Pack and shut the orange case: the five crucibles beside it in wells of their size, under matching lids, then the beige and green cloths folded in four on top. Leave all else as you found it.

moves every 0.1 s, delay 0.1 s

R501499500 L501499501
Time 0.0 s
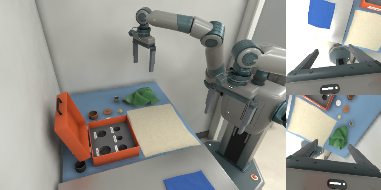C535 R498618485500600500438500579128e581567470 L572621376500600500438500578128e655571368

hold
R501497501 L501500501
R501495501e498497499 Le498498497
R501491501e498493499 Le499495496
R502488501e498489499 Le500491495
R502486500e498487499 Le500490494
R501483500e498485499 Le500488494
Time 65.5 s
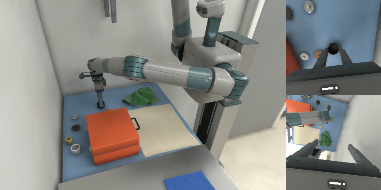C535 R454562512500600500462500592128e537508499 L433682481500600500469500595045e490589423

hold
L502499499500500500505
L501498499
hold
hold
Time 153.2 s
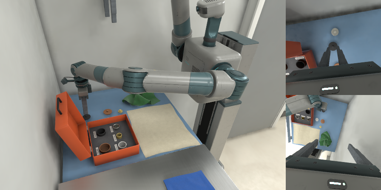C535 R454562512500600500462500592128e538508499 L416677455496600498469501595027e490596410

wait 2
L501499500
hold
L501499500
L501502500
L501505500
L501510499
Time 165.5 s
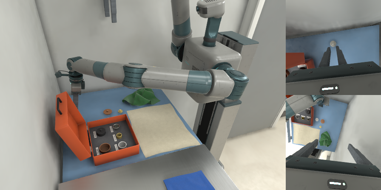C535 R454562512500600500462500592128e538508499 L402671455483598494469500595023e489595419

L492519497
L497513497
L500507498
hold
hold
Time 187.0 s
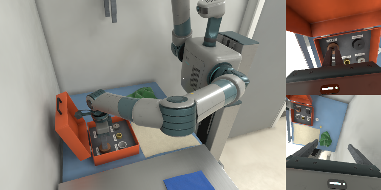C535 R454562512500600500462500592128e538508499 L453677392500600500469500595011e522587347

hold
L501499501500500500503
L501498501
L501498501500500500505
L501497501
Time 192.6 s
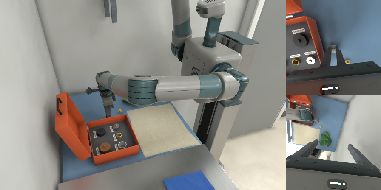C535 R454562512500600500462500592128e538509499 L450685448500600500469500595019e497590383

L501499501500500500497
hold
L501499500500500500497
L501499500
L501499500500500501497
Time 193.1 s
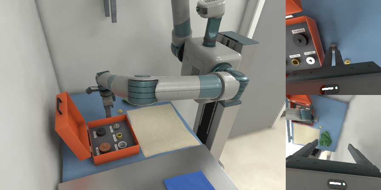C535 R454562512500600500462500592128e538509499 L450685448500600500469500595011e497590383

hold
hold
L501499500500500500500
hold
hold
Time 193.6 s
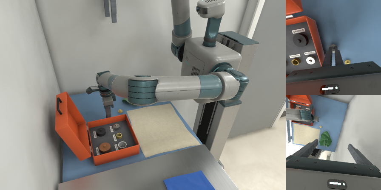C535 R454562512500600500462500592128e538509499 L450685448500600500469500595011e497590383

hold
L501494500
L501487500
L501476500
L501466500
L502458499e506476498
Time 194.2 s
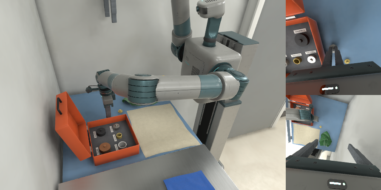C535 R454562512500600500462500592128e538509499 L450682448500600500469500595011e498588383

L503454496e507473498
L507455489
L511459479
L518468465
L523477452
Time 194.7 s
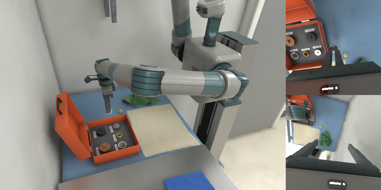C535 R454562512500600500462500592128e538508499 L451666446500600500469500595011e501578380

L528486443
L530493439e536495447
L531498437e538498448
L531500437e541499449
L531502438
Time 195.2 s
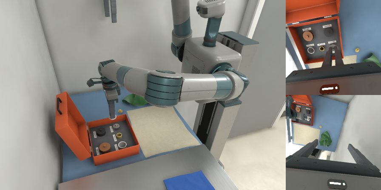C535 R454562512500600500462500592128e537508499 L460660425499600500469500595011e514574361

L530504441
L527508447
L523512455
L517517466
L512521477
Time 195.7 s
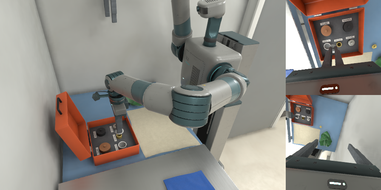C535 R454562512500600500462500592128e537508499 L471663402500600500469499595011e529577343

L507522488e504511493
L504521494
L502517499
L501512501
L501507501
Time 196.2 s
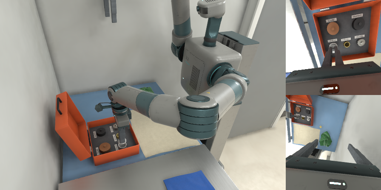C535 R454562512500600500462500592128e537508499 L474671396500600500469500595011e532581339

hold
L501501501
hold
hold
hold
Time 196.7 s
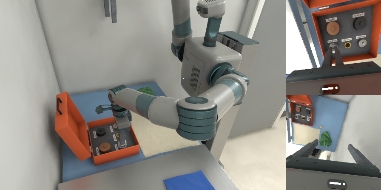C535 R454562512500600500462500592128e537508499 L474673396500600500469500595011e532582339

hold
hold
hold
L500498502
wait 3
L501499501
hold
hold
L501501501
L501502501
L501504501
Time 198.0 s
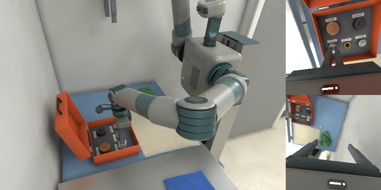C535 R454562512500600500462500592128e537508499 L474673397500600500469500595011e532582339

L501505501
L501505501
L501504501
L501504501
L501503501
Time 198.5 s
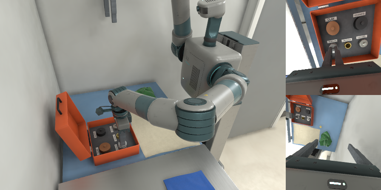C535 R454562512500600500462500592128e537508499 L474675396500600500469500595011e531583339

L500503501
L500503501
L500503501
hold
L501501501
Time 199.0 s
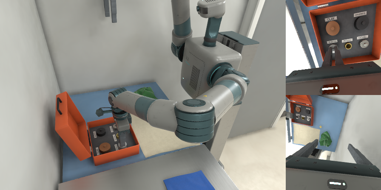C535 R454562512500600500462500592128e537508499 L474677396500600500469500595011e531584339

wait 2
L501500501500500500495
hold
L501500501500500500510
L501499501500500500506
hold
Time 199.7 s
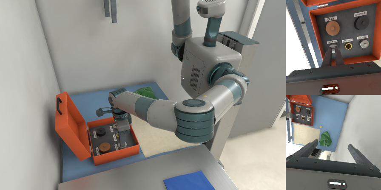C535 R454562512500600500462500592128e537508499 L474677396500600500469500595021e531585339

L501498501500500500505
L501497501500500500507
L501496501
L501492501
L501486501
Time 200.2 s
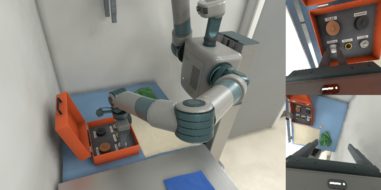C535 R454562512500600500462500592128e537508499 L474677396500600500469500595023e531584339

L500477504
L499468507e501481505
L498464517
L496465529
L494472543
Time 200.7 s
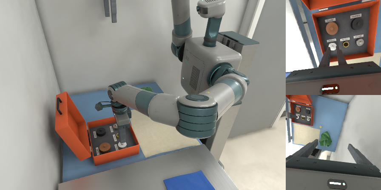C535 R454562511500600500462500592128e537508499 L473668398500600500469500595023e532580340

L492481554
L491490562e463490540
L491496566e461493544
L491500568e460495548
L492502569e461499549
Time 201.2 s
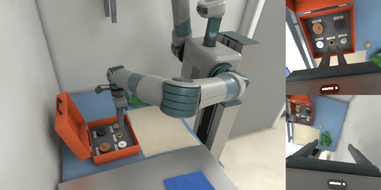C535 R454562512500600500462500592128e537508499 L470661417500600500469500595023e521574352

L492503569e463499551
L492503569
L492503568
L492504567
L493507563
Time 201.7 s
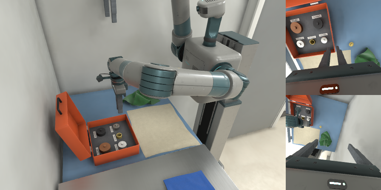C535 R454562512500600500462500592128e538508499 L467662443500600499469501595023e507573372

L494512558e476509550
L495517548
L497523537
L498526525
L499528515
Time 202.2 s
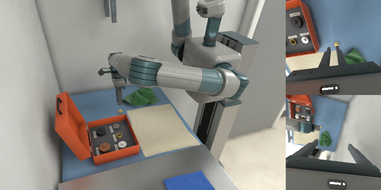C535 R454562512500600500462500592128e538508499 L465667465501600499469501595023e498576391

L500525507
L501521503
L501513501
L501507501
hold
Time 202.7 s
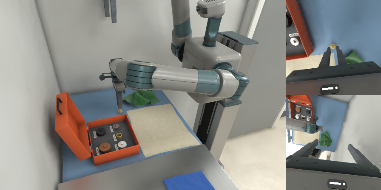C535 R454562512500600500462500592128e538508499 L464677469500600500469500595023e495582395

hold
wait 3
L501499499
L501499498
hold
hold
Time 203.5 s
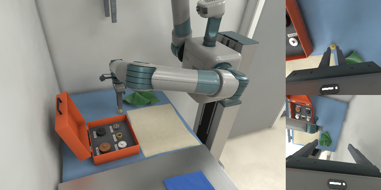C535 R454562512500600500462500592128e537508499 L464678469500600500469500595023e495583395

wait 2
L502502500
L502506499
L502511499
L501514499
L501514499
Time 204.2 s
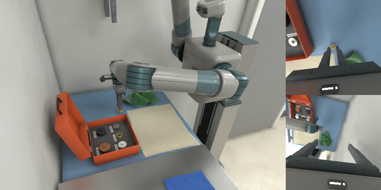C535 R454562512500600500462500592128e537508499 L464679468500600500469500595023e495584394

L501512499
L501510500
L501507500
L501504500
hold
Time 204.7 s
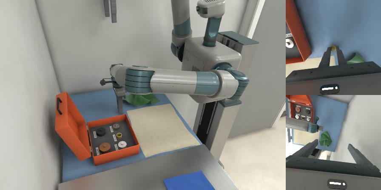C535 R454562512500600500462500592128e537508499 L464684468500600500469500595023e494587395

hold
hold
L501499500500500500497
hold
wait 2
L501499500500500500497
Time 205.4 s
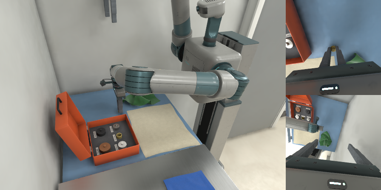C535 R454562512500600500462500592128e538508499 L464685468500600500469500595020e494587395

hold
L501499500500500500497
hold
L501499500500500500497
hold
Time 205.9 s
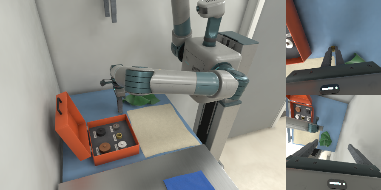C535 R454562512500600500462500592128e537508499 L464685468500600500469500595012e494587395

L501499500500500501497
hold
hold
L501499499500500500500
hold
hold
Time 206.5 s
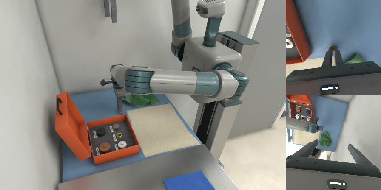C535 R454562512500600500462500592128e537508499 L464685468500600500469500595011e494587395

hold
L501495500
L501489500e501492502
L501479500
L501470499
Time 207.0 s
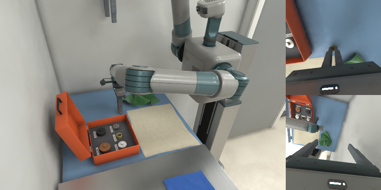C535 R454562512500600500462500592128e537508499 L464683468500600500469500595011e494586394

L502462496
L502458491
L504457481
L505459470
L507466457
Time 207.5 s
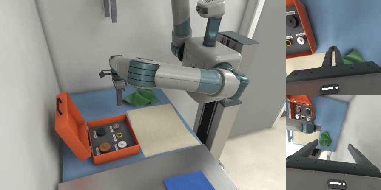C535 R454562512500600500462500592128e538508499 L465669465500600500469500595011e497578391

L507473447e524485455
L507483440e526491451
L506491435e528496449
L506496433
L505499433
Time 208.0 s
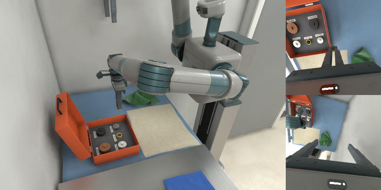C535 R454562512500600500462500592128e537508499 L466661444500600500469500595011e506572374

L506501435
L506504438
L505509445e525510464
L504513454e521510471
L503518467
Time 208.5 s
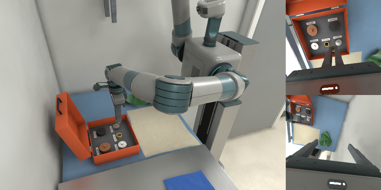C535 R454562512500600500462500592128e537508499 L468662419500600500469499595011e518575355

L503520478
L502521488
L501520495
L501516499
L501512500
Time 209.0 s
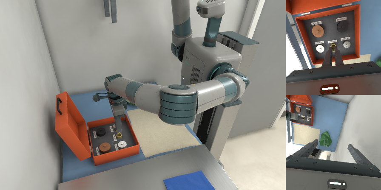C535 R454562512500600500462500592128e537508499 L468670412500600500469500595011e521579350

L501507501
hold
hold
hold
hold
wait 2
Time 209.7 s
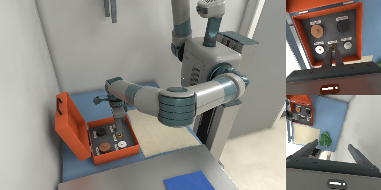C535 R454562512500600500462500592128e537508499 L468673412500600500469500595011e521581349

L500499502
hold
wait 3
L501500501
L501502501
L501504501
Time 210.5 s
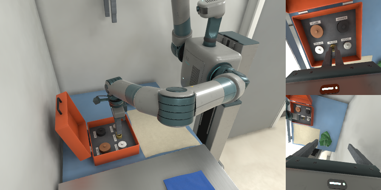C535 R454562512500600500462500592128e537508499 L468673412500600500469500595011e520581350

L502505501
L501505501
L501505501
L501504500
L501503500
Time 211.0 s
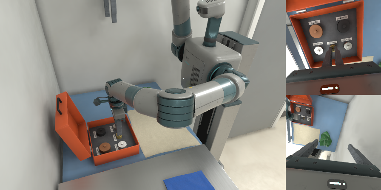C535 R454562512500600500462500592128e537508499 L468675412500600500469500595011e520583350

L501503500
L501503501
L501503501
hold
hold
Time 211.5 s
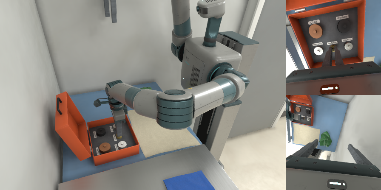C535 R454562512500600500462500592128e537508499 L468677412500600500469500595011e520584350

hold
hold
L501500501500500500505
hold
L501499501500500500505
L501498501
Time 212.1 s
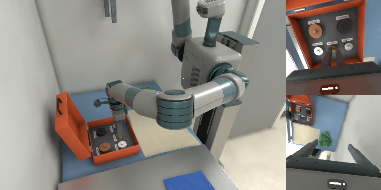C535 R454562512500600500462500592128e537508499 L468677412500600500469500595021e520584350

L501497501
hold
L500496500
L500493501
L501487501500500500503
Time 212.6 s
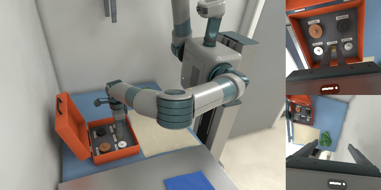C535 R454562512500600500462500592128e537508499 L468676412500600500469500595021e520584350

L501477501e503485502
L501468501e505481502
L501461501
L501459502
L501464501
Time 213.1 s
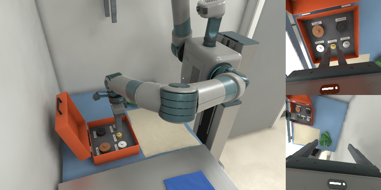C535 R454562512500600500462500592128e537508499 L468667412500600500469500595024e521578350

L500472501
L501483501
hold
hold
hold
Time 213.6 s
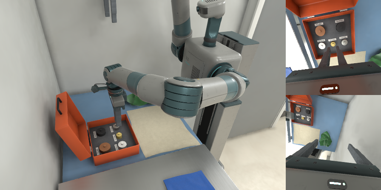C535 R454562512500600500462500592128e537509499 L468658412500600500469500595024e523573350

hold
L503499500500498500500
L505499499500495500500
L510498496500490500500
L514498494500485500500
L517498492500481500500
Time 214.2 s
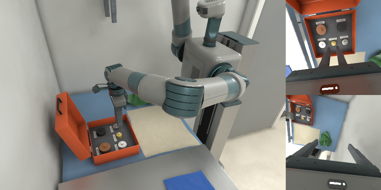C535 R454562512500600500462500592128e537509499 L470658412500600500463500593024e524573349

L520498491500478500500e514493490
L521498491500477500500
L521497491500476500500
L521497491500476500500
L521497491500476500500
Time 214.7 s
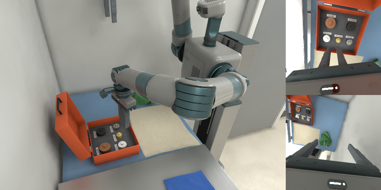C535 R454562512500600500462500592128e537508499 L477657408500600500438500579024e530571345

L521498490500477500500
L521499491500477500503e516494491
L521500490500477500500
L521502491500476500504
L522504490500476499500
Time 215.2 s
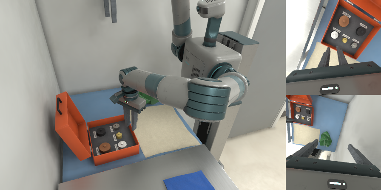C535 R454562512500600500462500592128e537508499 L485657404499600500417499555031e536568341

L522506490500476499504
L521507490500477500500
L521508490500477500504
L521508490500477500500e514501492
L521509490500476500504
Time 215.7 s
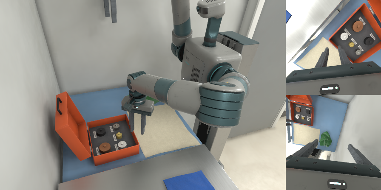C535 R454562512500600500462500592128e537508499 L493660400500600500404500527038e543569336

L521509490500476500500
L520508490500476500505
L521508490500477499500
L521508490500477499503
L520508491499478500500
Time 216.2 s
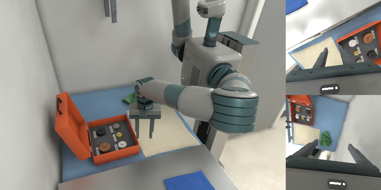C535 R454562512500600500462500592128e537508499 L500664395500600500400500495051e550570332

L519508491499479500500e514503492
L515506494500483500500e511502494
L511504495500487500500
L507502498
hold
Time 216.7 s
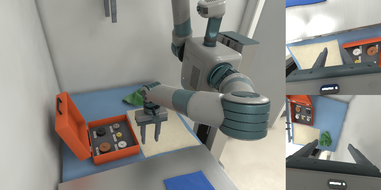C535 R454562512500600500462500592128e537508499 L506666392500600500404500471050e555571329

hold
hold
L501499501
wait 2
L500499501
L499499502 B499501501
L497499503 B498502501
L496499505 B497503502
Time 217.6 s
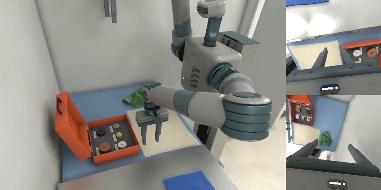C535 R454562511500600500461500592128e537508499 L507667391500600500405500469050e556571328

L494499506 B497503502
L492499507500501500500 B496504503
L490499508 B495505503
L489499509 B494506504
L488499510500501500500 B494506504
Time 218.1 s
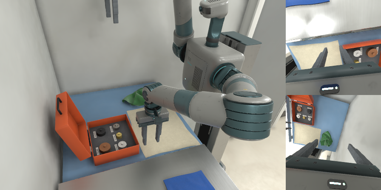C535 R456562509500600500461500592128e540508497 L507667391500600500405500469050e556571328

L486499511 B493507505
L484499512500502500500 B493508505
L482499513 B492508506
L481499513 B491508506
L480499515500502500500e478497514 B491509506
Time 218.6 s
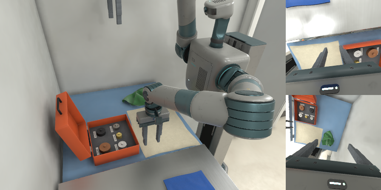C535 R461562503500600500459500591128e544508494 L508667391501600500405501469050e557570329

L480498516e477496515 B491510506
L478499516500502501500 B490510507
L476499516500502501500 B489511508
L476499517 B489511508
L475499517500502500500 B488512508
